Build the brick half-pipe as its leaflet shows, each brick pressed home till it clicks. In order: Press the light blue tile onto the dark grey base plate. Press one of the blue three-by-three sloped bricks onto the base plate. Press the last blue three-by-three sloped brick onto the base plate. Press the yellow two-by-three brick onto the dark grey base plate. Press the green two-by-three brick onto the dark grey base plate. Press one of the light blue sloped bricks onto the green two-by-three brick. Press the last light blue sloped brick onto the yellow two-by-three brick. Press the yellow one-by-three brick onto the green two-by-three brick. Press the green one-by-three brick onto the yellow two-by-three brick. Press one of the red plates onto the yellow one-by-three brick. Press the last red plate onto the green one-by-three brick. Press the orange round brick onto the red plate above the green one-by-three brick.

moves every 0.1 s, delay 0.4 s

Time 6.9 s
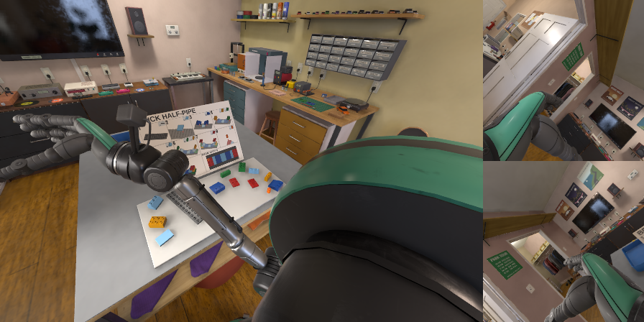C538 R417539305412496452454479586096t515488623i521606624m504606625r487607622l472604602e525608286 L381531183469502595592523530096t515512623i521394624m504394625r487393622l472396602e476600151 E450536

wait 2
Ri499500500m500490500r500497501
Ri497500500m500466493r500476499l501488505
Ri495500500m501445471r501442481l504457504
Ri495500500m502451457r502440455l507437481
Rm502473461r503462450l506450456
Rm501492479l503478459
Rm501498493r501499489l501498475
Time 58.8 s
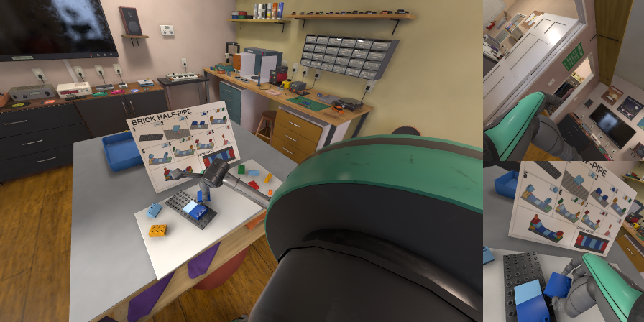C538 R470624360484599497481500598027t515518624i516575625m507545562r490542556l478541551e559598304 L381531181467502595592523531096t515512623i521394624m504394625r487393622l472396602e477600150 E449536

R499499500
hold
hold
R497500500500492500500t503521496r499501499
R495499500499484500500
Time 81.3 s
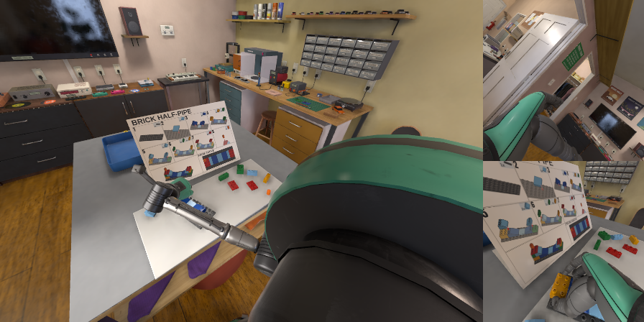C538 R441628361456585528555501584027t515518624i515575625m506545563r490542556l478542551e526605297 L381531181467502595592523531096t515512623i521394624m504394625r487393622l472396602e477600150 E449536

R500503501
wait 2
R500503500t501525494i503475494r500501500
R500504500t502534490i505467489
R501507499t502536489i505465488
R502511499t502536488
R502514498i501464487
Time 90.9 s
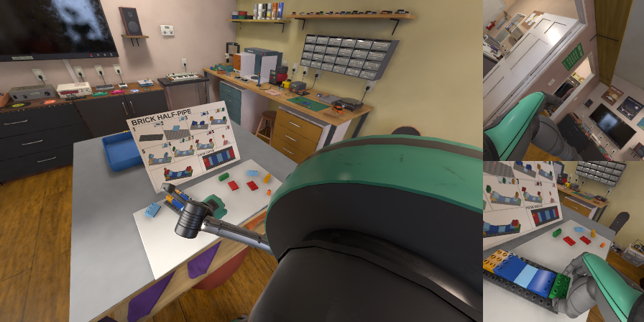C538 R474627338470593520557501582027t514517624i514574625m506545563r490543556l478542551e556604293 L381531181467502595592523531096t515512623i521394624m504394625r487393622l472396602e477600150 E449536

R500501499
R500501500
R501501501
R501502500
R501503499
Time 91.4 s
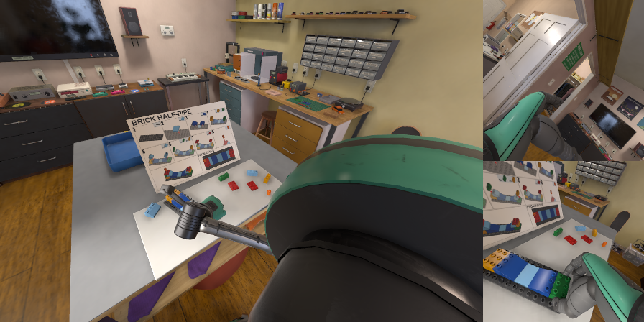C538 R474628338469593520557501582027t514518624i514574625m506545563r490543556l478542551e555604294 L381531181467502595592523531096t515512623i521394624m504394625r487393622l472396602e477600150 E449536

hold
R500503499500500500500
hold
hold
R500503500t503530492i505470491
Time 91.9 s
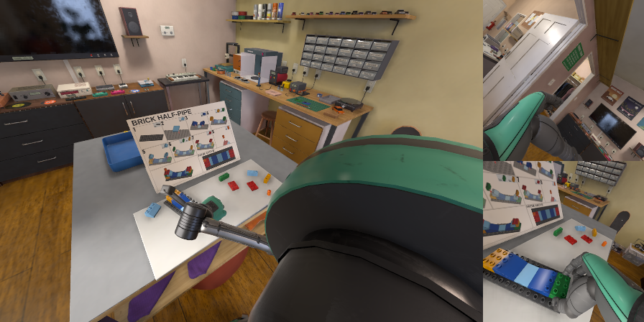C538 R474628338469593520558501582027t514518624i514574625m506545563r490543556l478542551e556604294 L381531181467502595592523531096t515512623i521394624m504394625r487393622l472396602e477600150 E449536

R500504500t503535490i505465488
R501507500t503536489i505464487
R501510499
R502514499t503537489
R502517499
R502517498500500498500
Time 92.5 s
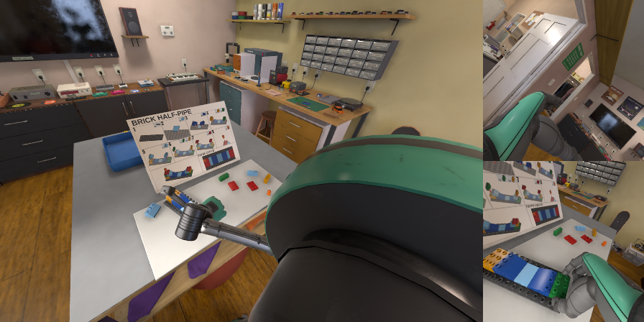C538 R474629338469593521558501582027t515518624i515574625m506545563r490543556l478542551e556604294 L381531181467502595592523531096t515512623i521394624m504394625r487393622l472396602e477600151 E449536

R501517498501500497500
R500517498502500496500
R500517498503500495500
R500517499
hold
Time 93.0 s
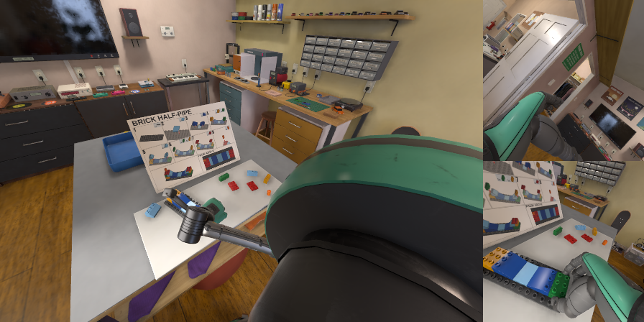C537 R474630339468592522557500582026t517518624i516573625m506545563r490543556l478542551e557604293 L381531181467502595592523531096t515512623i521394624m504394625r487393622l472396602e477600151 E449536

R500517500500502496500
hold
hold
R501510500497501498500t500527493i503472492
R501503501495501499500t500509499i501490499
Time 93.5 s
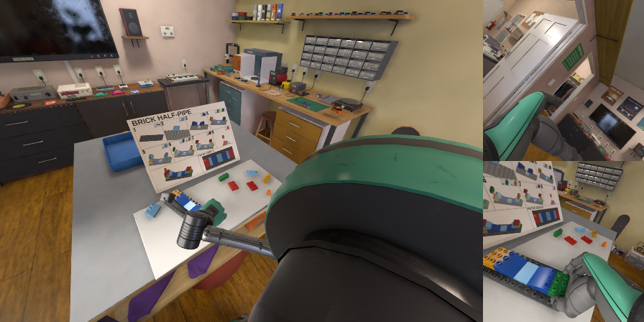C537 R474630338469592525556496583026t518519624i516575625m506545563r490543556l478542551e557604293 L381531181467502595592523531096t515512623i521394624m504394625r487393622l472396602e476600151 E449536

R500500501496501500500t500499500i500501500
R500499501498501500500t500499500i500502500
Rt501499500i500502500
R500498500
R500492501500501500500t500496500i500504500m500500501r500500501
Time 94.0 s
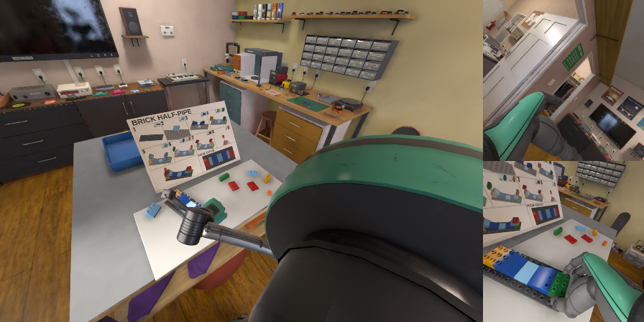C538 R475630338469593522557500582027t518518624i516575625m506545563r490543556l478542551e557604292 L381531181467502595592523531096t515512623i521394624m504394625r487393622l472396602e477600151 E449536

R502486504500502501500t499491500i500510500m500499505r500498503l500500503e498499506
R508484512501505501500t498493500i500508500m500498507r500498506l501498505
R515485521502510502500i499504500m500498508r500499504l500499503
R521489529503514503500t498499500m500500506l501498505
R525493534503516503500m500501504r500500502
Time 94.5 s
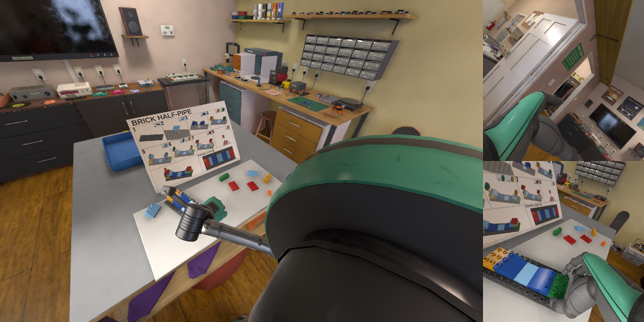C538 R475627338469593520558501581033t518514624i516579626m506545563r490542556l478542551e556604292 L381531181467502595592523531096t515512623i521394624m504394625r487393622l472396602e477600150 E449536

R526495536503517503500e501498504
R526497536504517502500r500500502l500500502e500498506
R526497537505517502500m500500501r500500502e498499506
R526498537504518502500r500500502e495500506
R526498536504518502500r500500502e493499507
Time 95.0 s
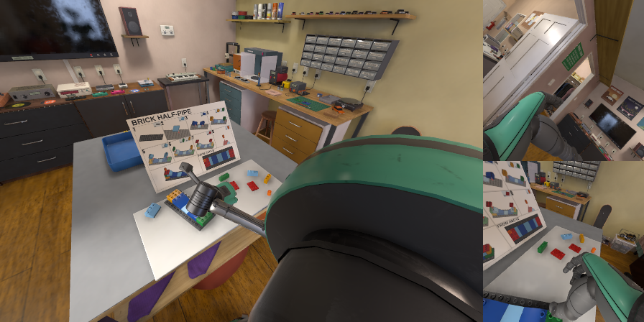C538 R485621352471590531575502566042t515508624i515585626m506544573r490541562l479539558e557603294 L381531181467502595592523531096t515512623i521394624m504394625r487393622l472396602e477600150 E449536

R526499536505517501500e492499509
R526500537505517501500e491499511
R526500537505517501500e489498513
R525499536505517500500e488496514
R525500535505517500500e487495516
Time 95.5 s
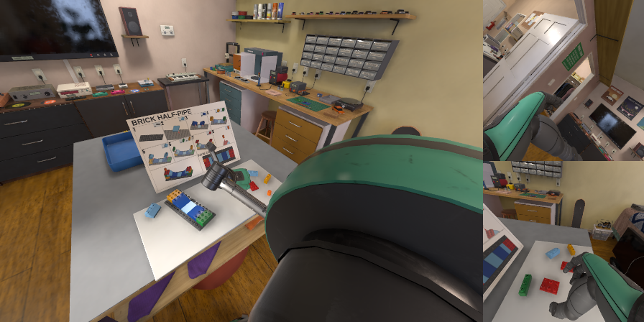C538 R500620373480586546592501539042t515508624i515585626m506544574r490541565l478539560e555603297 L381531181467502595592523531096t515512623i521394624m504394625r487393622l472396602e477600150 E449536

R522502532504516500500e488495516
R519504527504513500500
R513506519503509500500
R507508511502505500500
R503506504
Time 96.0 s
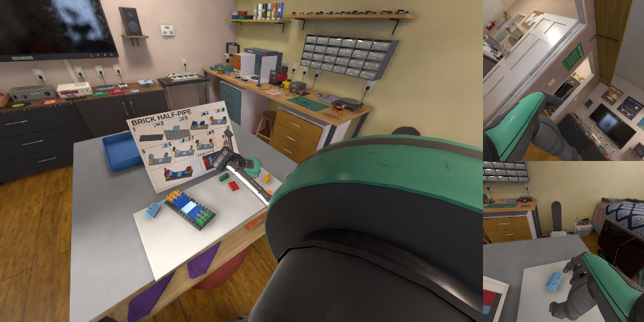C538 R514620393495582557600501507042t515508624i515585626m506544574r490541566l478539560e549601304 L381531181467502595592523531096t515512623i521394624m504394625r487393622l472396602e477600150 E449536

hold
hold
hold
R499505498
R498510496500501499500
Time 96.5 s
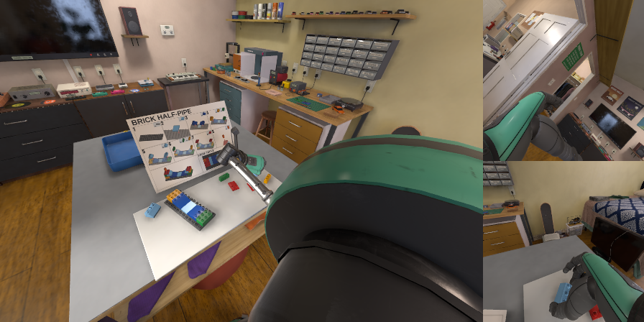C538 R519623401502580560600501495042t515508624i515585626m506544574r490541566l478539560e545600309 L381531181467502595592523531096t515512623i521394624m504394625r487393622l472396602e477600150 E449536

R498513496
R498513497t500503500i500498500
R499511498
R500508500t500509500i501492500m500500498r500500499l501500498
R500505500t499500500i500500499m500499500r500500501l501500500
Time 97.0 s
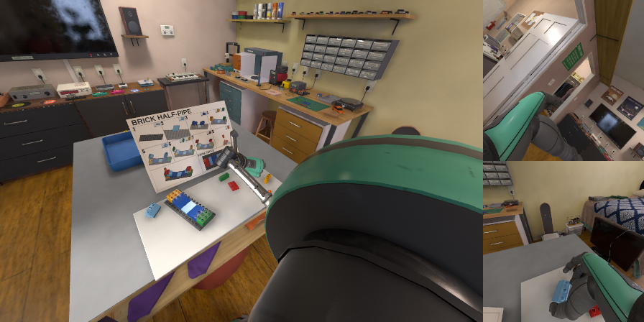C538 R519625400503580560600500495042t515508624i515585626m506544574r490541566l478539560e544600308 L381531181467502595592523531096t515512623i521394624m504394625r487393622l472396602e477600150 E449536

R500503500t500507500i500493500m500500499r500500499l501500499
Rt500498500i500502500m500500501r500500501l500500501
Ri500501500
Rt500501500i500497500
Rt500505500
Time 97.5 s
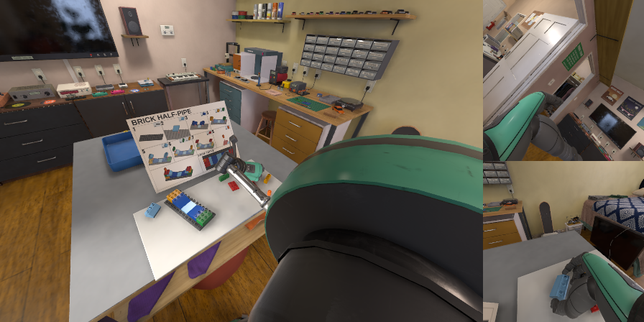C538 R518631399504580560600500495034t515513624i515581625m506543574r490540565l479539559e544601306 L381531181467502595592523531096t515512623i521394624m504394625r487393622l472396602e477600150 E449536

Rt500505500
Rt500505500i500495500
hold
Rt500511498i501488498m500500498r500500498l500500498
Rt501518496i502481496m500500497r500500497l501500497
Rt501520496i502480495m500500497
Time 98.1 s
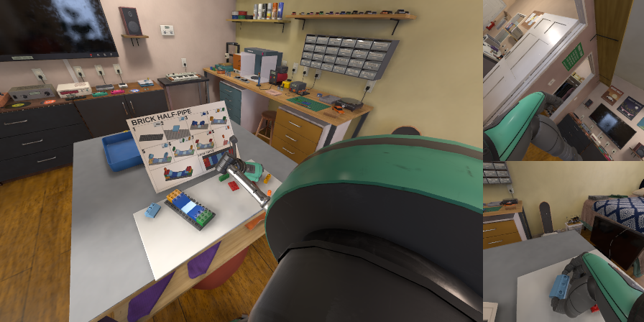C538 R518631399503580560600500495028t515517625i515576626m506544574r490540566l478539560e544601306 L381531181467502595592523531096t515512623i521394624m504394625r487393622l472396602e477600150 E449536

Rt501521496i502479495m500500497r500500497l501501497
Rm500500497r500500497
R500499499m500500497l501500498
R498493497500498500500m500500497r500500497l500500498
R494487493500496500500
R487485483500492500500m500500497r500501497l500500498e511501493
R480488473500487500500e515503487
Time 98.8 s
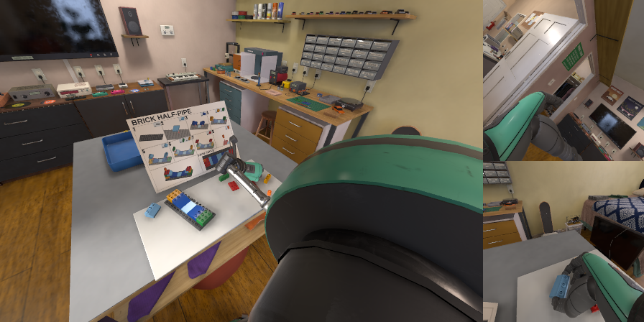C538 R518631399503580560600500495026t515518624i515575625m506544570r490540562l479540556e544601306 L381531181467502595592523531096t515512623i521394624m504394625r487393622l472396602e477600150 E449536

R474491467500483500500m500500497r500501498l500501498e517504483
R471493463500482500500e516504482
R470493462499481500500e515503483
R470494462499481501500m500501499r500501499l500501499e515501485
R470495462500481501500e514500488
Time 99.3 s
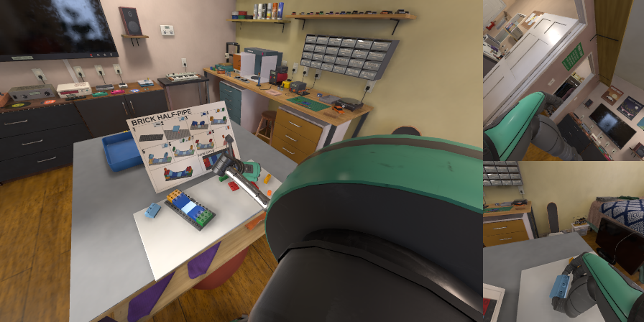C538 R513625392496579561600500507026t515518624i514575625m506544565r490541558l479540553e548602303 L381531181467502595592523531096t515512623i521394624m504394625r487393622l472396602e477600150 E449536

R470495463500481500500e512499490
R470496463499481500500e510499492
R470496463499481500500e509498494
R470496463500481501500e508499496
R470496464500481501500e506499497
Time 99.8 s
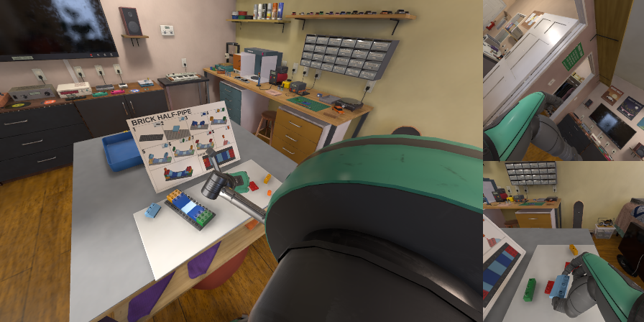C538 R496621371475580555591500541027t515518624i514575625m506544563r490542556l478542551e557603294 L381531181467502595592523531096t515512623i521394624m504394625r487393622l472396602e477600150 E449536

R473498467499483500500e503499499
R477500472499485500500e502499500
R484504480500489500500e502499499
R491506488500494500500e502500499
R496504495
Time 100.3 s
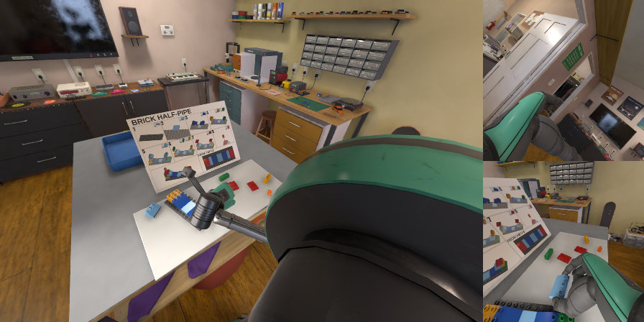C538 R479619350457580542571500571027t515518624i514575625m506545563r490542556l478542551e561603291 L381531181467502595592523531096t515512623i521394624m504394625r487393622l472396602e477600150 E449536

R499502499499499501500
hold
hold
R502501499
R503502499500499500500
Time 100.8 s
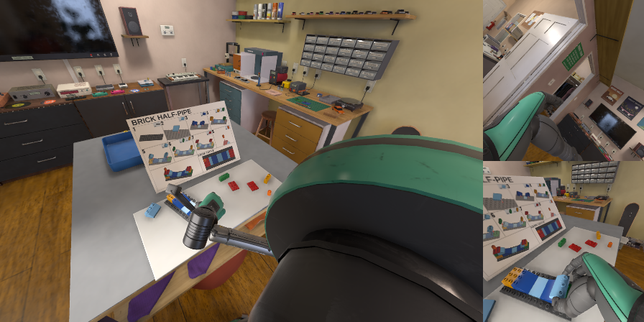C538 R471621340451580534558500582027t515518624i514575625m506545563r490542556l478542551e562602291 L381531181467502595592523531096t515512623i521394624m504394625r487393622l472396602e477600150 E449536

R502504499
R501505500
R500505500
R500503500
R499501500
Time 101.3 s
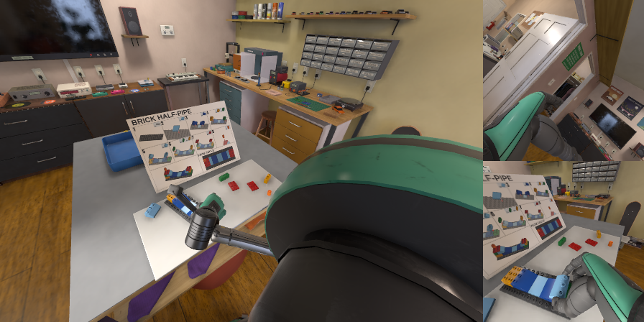C538 R471621340450580533557501582027t515518624i514575625m506545563r490542556l478542551e563602291 L381531181467502595592523531096t515512623i521394624m504394625r487393622l472396602e477600150 E449536

R499501501
R499501500
R500501498
R501501498
R502501500
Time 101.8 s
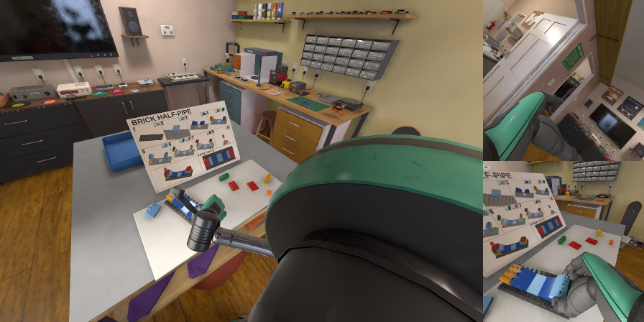C538 R472623340450580533557501582027t515518624i514575625m506545563r490542556l478542551e564602290 L381531181467502595592523531096t515512623i521394624m504394625r487393622l472396602e477600150 E449536

R502501502
R501501502
R500502502
R499503501
R499503500
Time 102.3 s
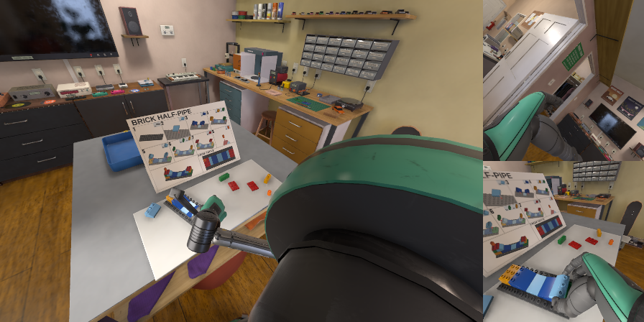C538 R472624339450580533557501582027t515518624i515574625m506545563r490542556l478542551e564602290 L381531181467502595592523531096t515512623i521394624m504394625r487393622l472396602e477600150 E449536

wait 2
Rt501531491i504471491r499501500
R500504500t502536489i505466489
R500507500t502537488i505465488
R501511499
R501514499
R501517498
R502517497500500497500t502536489
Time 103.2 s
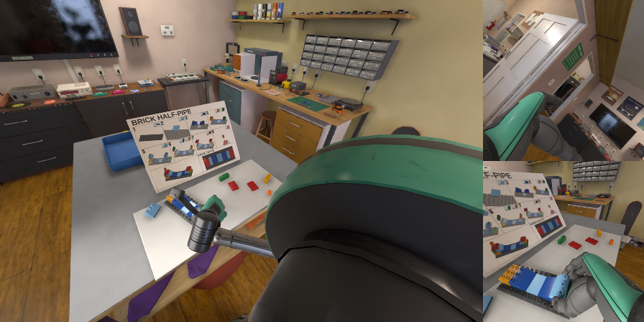C538 R472624340450580533557501582026t515518624i515574625m506545563r490543556l478542551e564602290 L381531181467502595592523531096t515512623i521394624m504394625r487393622l472396602e477600150 E449536

R501517498501500496500
R500514498502500496500
R499511498502501496500e497501502
hold
R500511499499500498500
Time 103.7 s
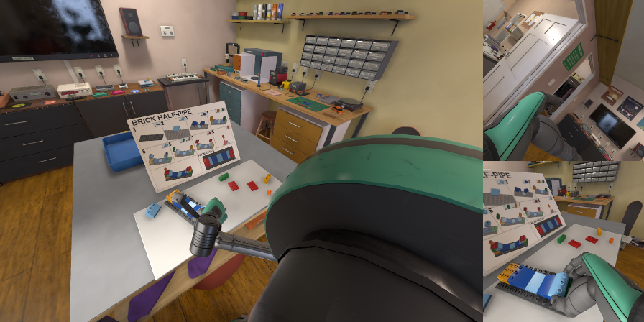C537 R472626340450579535557499582025t519519624i516575625m506545563r490543556l478542551e565602290 L381531181467502595592523531096t515512623i521394624m504394625r487393622l472396602e477600151 E449536

R500511499499500498500
hold
hold
R500506500496500500500t498527493i503472492
R500502501493500502500t499509499i501490499
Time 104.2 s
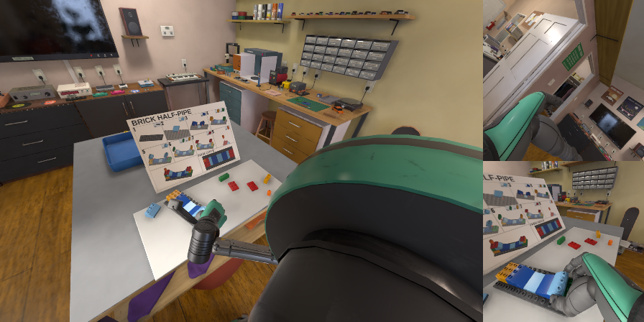C537 R472627339452579539557494582025t520520624i516575625m506545563r490543556l478542551e564602290 L381531181467502595592523531096t515512623i521394624m504394625r487393622l472396602e477600151 E449536

R500501502t501500500i500501500
R500500501497501501500t501500500i500502500
Rt501499500i500502500
R500498500t500499500i500502500
R500489500t500494500i500505500m500500502r500499501l500499501
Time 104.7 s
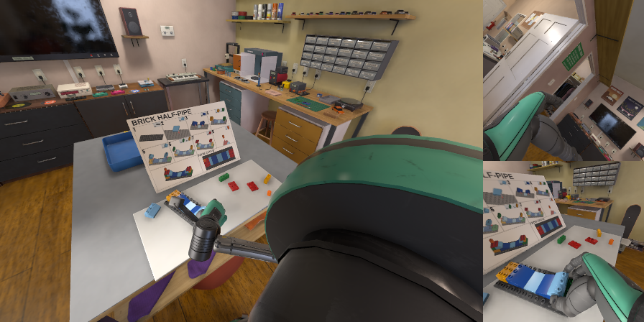C538 R472627339451579535556498583026t520518625i516575625m506545563r490543556l478542551e565601290 L381531181467502595592523531096t515512623i521394624m504394625r487393622l472396602e477600151 E449536

R500479500t497492500i499508500m500499506r500500503
R502480499t496494500i499505500r500499504l501498505
R503487499t496497500i499501500m500500506l501499503
R502494500i500499500m500500506r501497504l501499503
R501498500t498500500r500498504l501498503
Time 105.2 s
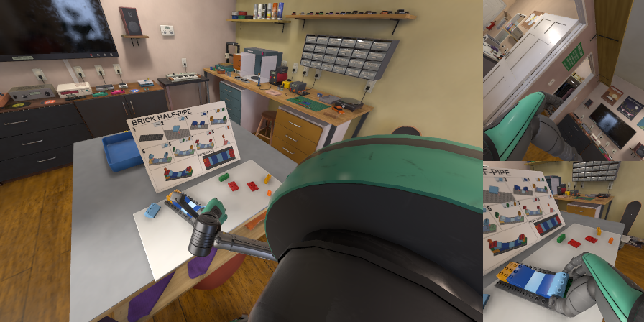C538 R472625339450580534557501582032t520515625i516579625m506545563r490543556l478542551e564602289 L381531181467502595592523531096t515512623i521394624m504394625r487393622l472396602e477600150 E449536

hold
Rt499502500i500497500m500500501r500500504l500500504
Rt500508500i500492500m500500501
Rt500511500i500488500
Rt500510500i500488500
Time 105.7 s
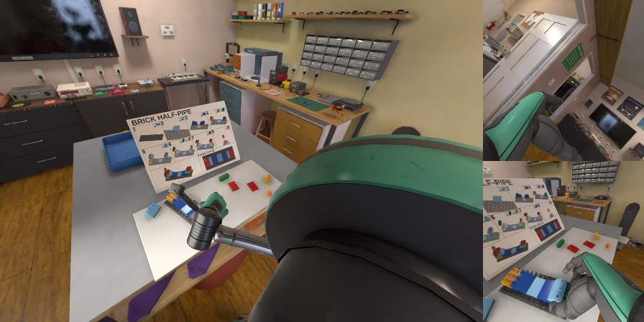C538 R473619339450580534557501582040t516509625i515584626m506544573r490540562l479539556e564602290 L381531181467502595592523531096t515512623i521394624m504394625r487393622l472396602e477600150 E449536

Rt500510500i500487500
Rt500510500i500494500
Rt500509500i500494500
Rt500507498i501490498m500500499r500500499l501500499
Rt500502500i500497500m499500500l501500500
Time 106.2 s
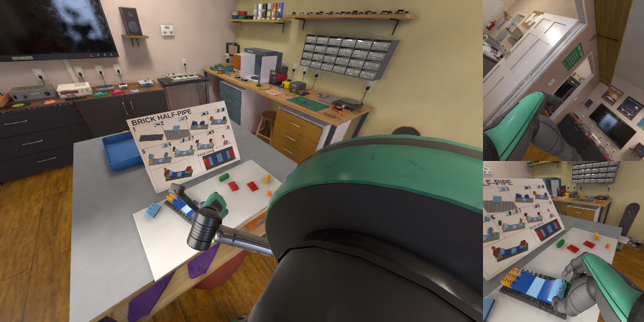C538 R473619338450580534557501582024t515519625i515573626m506544574r490540566l478539560e564602290 L381531181467502595592523531096t515512623i521394624m504394625r487393622l472396602e477600150 E449536

Rt500501500m499500500
Rm500500501
R500502500
R500505500
R501509499i500501500e504498502
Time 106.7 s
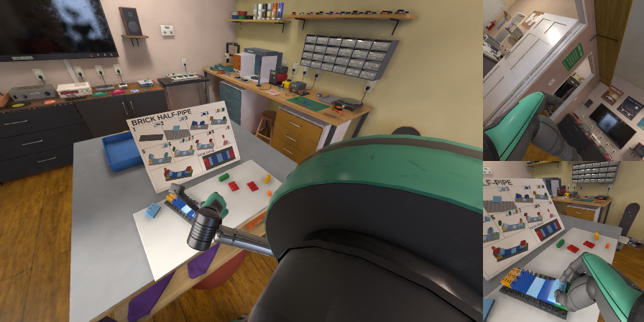C538 R473619338450580534557501582006t515531624i516560625m506544574r490540566l479539559e564602290 L381531181467502595592523531096t515512623i521394624m504394625r487393622l472396602e477600150 E449536

R502510498
R502514498500500499500
R502518498500500498500i498501500
R501518498499500497500t496499500i498502500
R501518498498500496500
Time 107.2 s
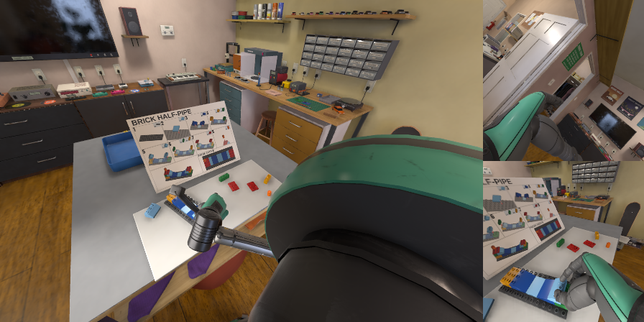C538 R473620339450579534557501582007t516531624i516562626m506544575r490540566l479539560e565601290 L381531181467502595592523531096t515512623i521394624m504394625r487393622l472396602e477600150 E449536

Rt494499500
R501517499497500497500t494499500
Rt496504499i499497499m500500498l500500499
Rt496508498i499493498m500500497r500500497l500500497
R501516499t497511497i500490497m500500497
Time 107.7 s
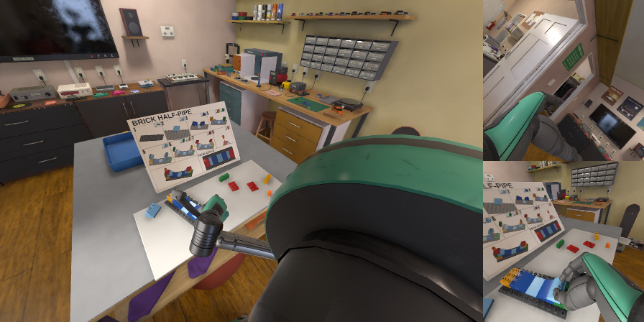C537 R473620339450578537557498582007t519532624i517563625m506544575r490540566l479539560e566601291 L381531181467502595592523531096t515512623i521394624m504394625r487393622l472396602e477600151 E449536

R500511499496500498500t497511497i500489497m500500497r500500497l501500497
R499504500496500499500t499508497m500500497r500500497l501501497
R499499501496500500500t499506498i499498500m500500497r500500497
R499493502t498501500i499501501l500500498
R499492501t498497501i499504501m500499500r499500500l501500500
R500492500t499492502i499508502m500500502r500500502l500500503
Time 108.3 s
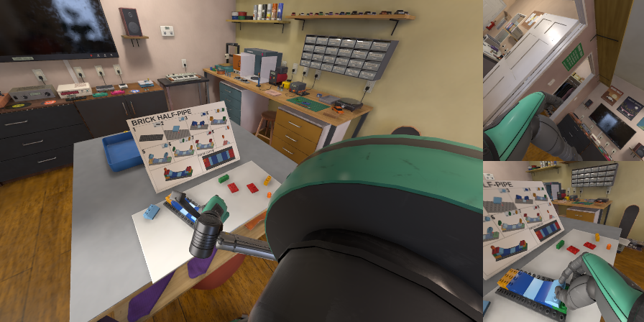C537 R474621338450579536557498582000t518536623i518555622m506544571r490540563l479539557e565601290 L381531181467502595592523531096t515512623i521394624m504394625r487393622l472396602e477600151 E449536

R498489500500499500500t498484502i498516502m500501504r500501505l500500504
R493487502499498499500t499479502i498519502l500499503
R482490504497496496500t499479501i499520501m500500502r500501503l500499502e477505514
R471495506496493492500t500482500i500517500m500500502r500500502l500500502
R462500508495490490500i500510500
